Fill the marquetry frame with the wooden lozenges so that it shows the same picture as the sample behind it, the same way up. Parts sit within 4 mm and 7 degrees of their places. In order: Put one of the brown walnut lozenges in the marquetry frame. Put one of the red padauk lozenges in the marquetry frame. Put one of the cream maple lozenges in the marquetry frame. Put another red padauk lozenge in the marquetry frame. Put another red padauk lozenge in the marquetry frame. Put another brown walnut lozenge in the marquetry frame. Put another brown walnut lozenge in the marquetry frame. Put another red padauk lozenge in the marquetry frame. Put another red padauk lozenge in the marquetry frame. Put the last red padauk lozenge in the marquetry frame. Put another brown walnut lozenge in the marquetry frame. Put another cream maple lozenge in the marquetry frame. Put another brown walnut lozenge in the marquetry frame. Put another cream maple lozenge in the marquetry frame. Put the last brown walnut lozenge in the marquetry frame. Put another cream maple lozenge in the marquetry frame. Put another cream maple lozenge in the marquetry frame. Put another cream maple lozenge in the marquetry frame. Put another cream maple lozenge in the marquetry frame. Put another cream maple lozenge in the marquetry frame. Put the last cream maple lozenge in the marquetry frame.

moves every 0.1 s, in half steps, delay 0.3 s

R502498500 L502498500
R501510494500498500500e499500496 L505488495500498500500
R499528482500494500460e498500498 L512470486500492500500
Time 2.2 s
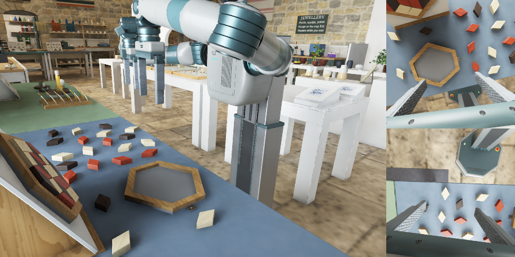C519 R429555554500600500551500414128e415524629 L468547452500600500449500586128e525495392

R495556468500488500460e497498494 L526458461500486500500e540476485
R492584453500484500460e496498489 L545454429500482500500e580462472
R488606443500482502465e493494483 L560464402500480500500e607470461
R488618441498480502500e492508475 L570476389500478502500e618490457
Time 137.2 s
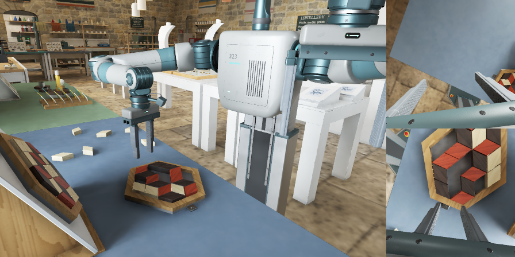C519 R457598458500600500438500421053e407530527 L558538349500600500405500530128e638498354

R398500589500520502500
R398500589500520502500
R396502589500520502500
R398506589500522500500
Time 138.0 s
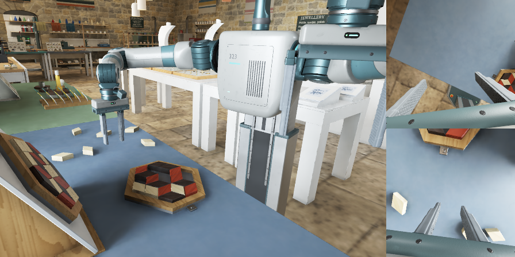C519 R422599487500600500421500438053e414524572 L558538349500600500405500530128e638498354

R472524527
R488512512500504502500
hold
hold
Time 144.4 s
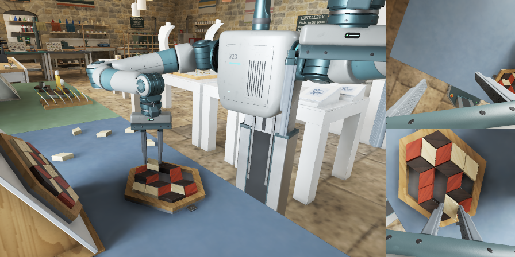C519 R468601447500600500401500488038e411535509 L558538349500600500405500530128e638498354

R498498502
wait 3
R498504502500498500500
R499510504
R499518504
R499522504500498500500
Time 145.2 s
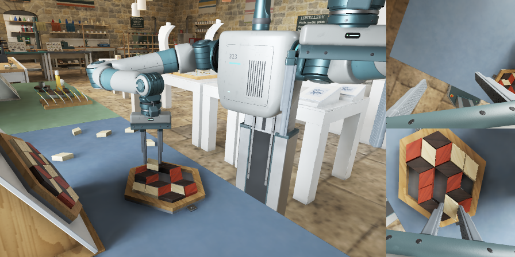C519 R468601447500600500401500488038e410535510 L558538349500600500405500530128e638498354

R499524504
R500522502
R500514502
R500508502500500500515
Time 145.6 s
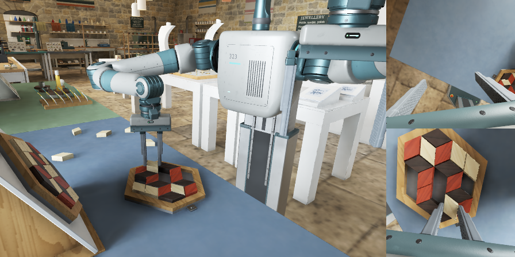C519 R468604447500600500401500487038e411537510 L558538349500600500405500530128e638498354

hold
hold
hold
R500498502
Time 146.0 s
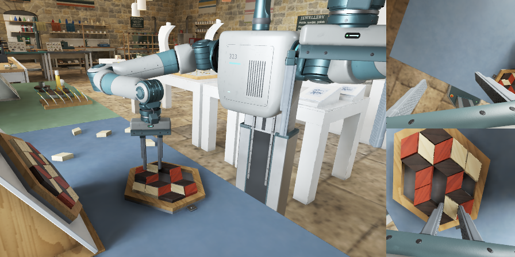C519 R468607447500600500401500486052e411539510 L558538349500600500405500530128e638498354

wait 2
R497478507
R486458515
R458448540498494500500
R428454567498490500500
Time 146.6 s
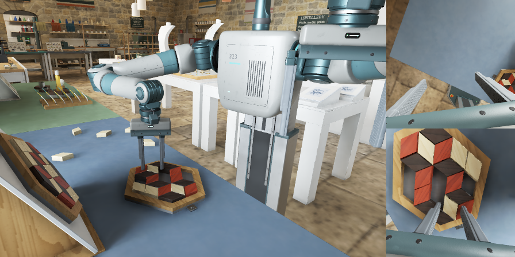C519 R468607448500600500401500487053e411539510 L558538349500600500405500530128e638498354

R406470591500486500500e478458644
R396482601500484500500
R392490604500484500500
R392496602500484500500
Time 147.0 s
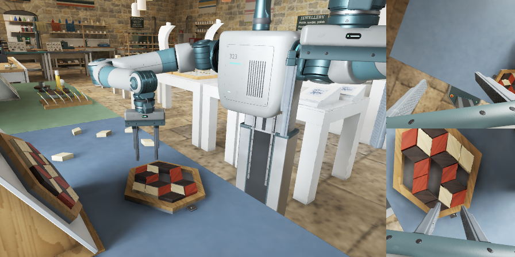C519 R463600452500600500401500484053e409534518 L558538348500600500405500530128e638498354

R390498602502484500500
R392498602502484502500
R392498602500484502500
R392498602500484502500
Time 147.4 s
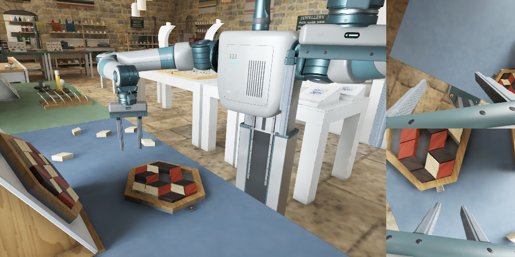C519 R443598470500600499403500474053e408528545 L558538349500600500405500530128e638498354

R390498602500484500500
R390498602500484500500
R392498602500484502500
R392498602500484502500
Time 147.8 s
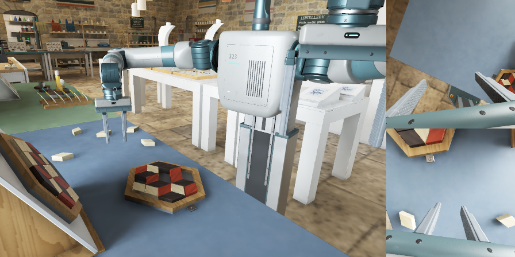C519 R425598487500600500406500465053e413524569 L558538349500600500405500530128e638498354

R392498602500484502500
R392498602500484502500
R394498601500482502500
R392498602500482502500
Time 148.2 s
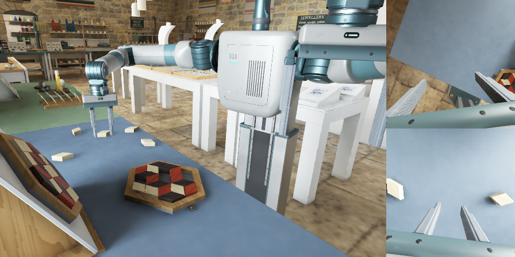C519 R406598503501600500410500457053e420521585 L558538349500600500405500530128e638498354

R392498602500484502500
R392500602500484502500
R392502602502484502500
R393504600502484502500
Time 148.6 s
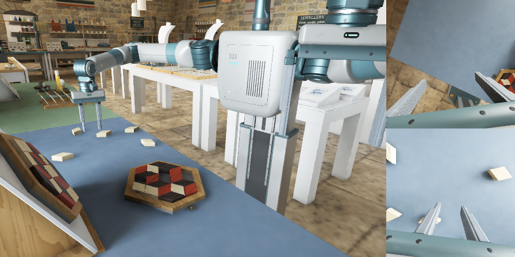C519 R388598520501600499415500448053e426518595 L558538349500600500405500530128e638498354

R399512595500484502500
R409520587500484502500
R429528569500486502500
R448532550500488502500
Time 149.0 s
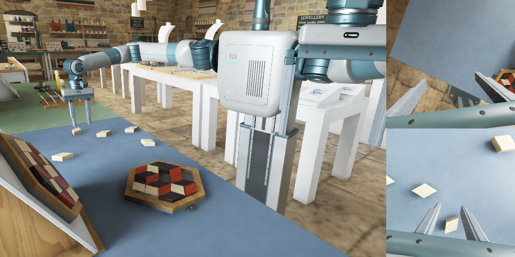C519 R370599536501600500420501441053e428517597 L558538349500600500405500530128e638498354

R471526529502492502500
hold
hold
hold
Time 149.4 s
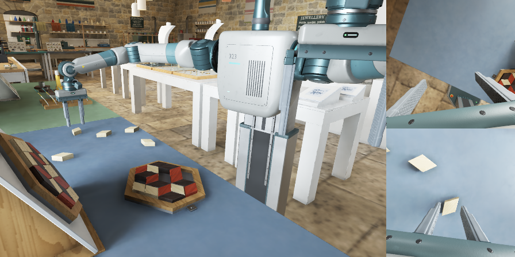C519 R358604547501600499425500434053e426518596 L558538349500600500405500530128e638498354

R504496499500500502500
hold
hold
R502498500
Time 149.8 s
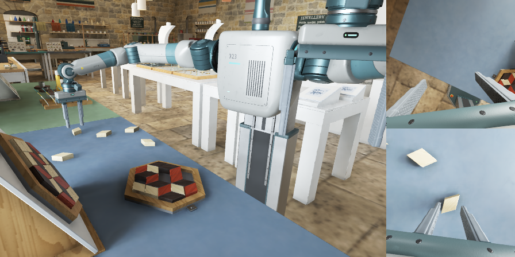C519 R357605548500600500425500434053e426519595 L558538349500600500405500530128e638498354

hold
R502500500500502500500
R506514499500510500500
R510528498500520500500
R510530498500518500500
R506520499
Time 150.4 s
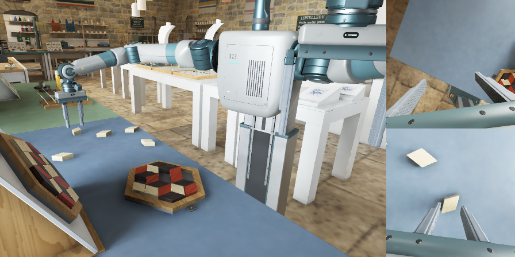C519 R357605548500600500425500434053e426519595 L558538349500600500405500530128e638498354

R504508499
hold
hold
R502498500500500500482
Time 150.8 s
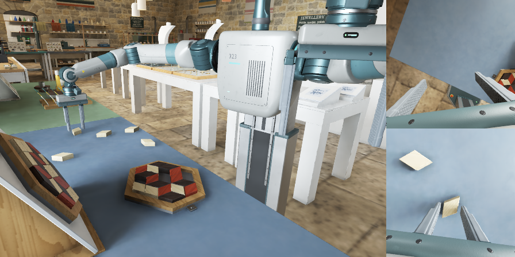C519 R358610548500600500420500441053e426519594 L558538349500600500405500530128e638498354

hold
hold
hold
hold
hold
